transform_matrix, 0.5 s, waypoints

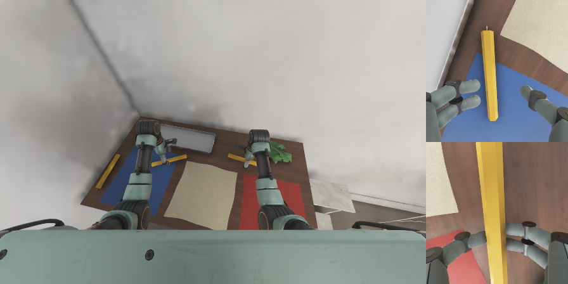R 503 -180 837, 1 4 -100, 94 -35 0, 20, tips 0 -21 129, 12 17 130, -12 17 130. L 510 248 882, 1 -7 -100, -98 -19 1, 55, tips 0 42 143, 12 -30 132, -12 -29 131. Base. Head 0 55. Camera 144 8 1558, 56 0 -83, 0 -100 1
right matrix: 0.347 0.938 0.014 0.503 0.937 -0.347 0.035 -0.180 0.038 0.001 -0.999 0.837; gripper: 0.020; thumb: 0.000 -0.021 0.129; index: 0.012 0.017 0.130; middle: -0.012 0.017 0.130
left matrix: 0.187 -0.982 0.006 0.510 -0.980 -0.187 -0.071 0.248 0.071 0.007 -0.997 0.882; gripper: 0.055; thumb: 0.000 0.042 0.143; index: 0.012 -0.030 0.132; middle: -0.012 -0.029 0.131
base: 0.000 0.000 0.000
head: 0.001 0.959

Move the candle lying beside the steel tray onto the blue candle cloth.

right matrix: 0.347 0.938 0.014 0.503 0.937 -0.347 0.035 -0.180 0.038 0.001 -0.999 0.838; gripper: 0.006; thumb: 0.000 -0.019 0.128; index: 0.012 0.014 0.130; middle: -0.012 0.015 0.130
left matrix: 0.220 -0.976 0.004 0.513 -0.974 -0.220 -0.046 0.252 0.045 0.006 -0.999 0.871; gripper: 0.042; thumb: 0.000 0.034 0.135; index: 0.012 -0.027 0.131; middle: -0.012 -0.026 0.130
head: 0.002 0.959
